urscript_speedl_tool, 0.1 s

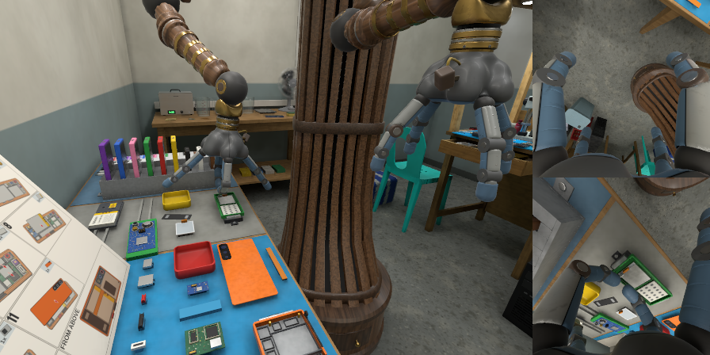R -129 321 692, -15 99 -5, 32 0 -95, 12, tips 0 -16 162, 146 0 157, 0 16 163, -143 0 160. L 312 148 444, 0 100 0, -100 0 2, 195, tips 0 110 179, 110 0 179, 0 -110 179, -110 0 179. Base. Camera 362, 1 37 93, 100 -2 0

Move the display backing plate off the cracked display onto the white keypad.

speedl(in_tool([0.003, -0.004, 0.059, 0.00, 0.00, 0.00]), a=5) # right
rq_move(239) # right
set_thumb([0.000, 0.000, 0.000]) # right
set_index([0.000, 0.000, 0.000]) # right
set_middle([0.000, 0.000, 0.000]) # right
set_ring([0.000, 0.000, 0.000]) # right
speedl(in_tool([0.000, 0.000, 0.000, 0.00, 0.00, 0.00]), a=5) # left
rq_move(0) # left
set_thumb([0.000, 0.000, 0.000]) # left
set_index([0.000, 0.000, 0.000]) # left
set_middle([0.000, 0.000, 0.000]) # left
set_ring([0.000, 0.000, 0.000]) # left
set_base([0.000, 0.000, 0.00])
